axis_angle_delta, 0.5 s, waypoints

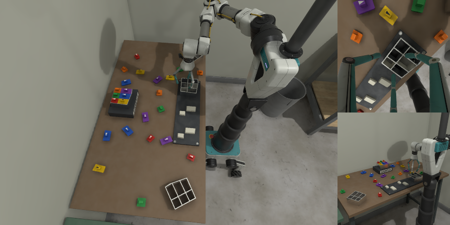R 365 -190 966, 1 1 -100, -100 -7 -1, 82, tips 0 -50 199, 40 22 199, -40 22 199. Base. Camera 447 615 1946, 2 -50 -86, -100 -4 0

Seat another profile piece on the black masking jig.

position: 3.4 10.9 1.4; rotation: -0.01 0.00 1.00 48.1; gripper: 8.1; thumb: 0.0 0.4 0.0; index: 0.1 0.0 0.0; middle: -0.1 0.1 0.0
base: 0.0 0.0 0.0
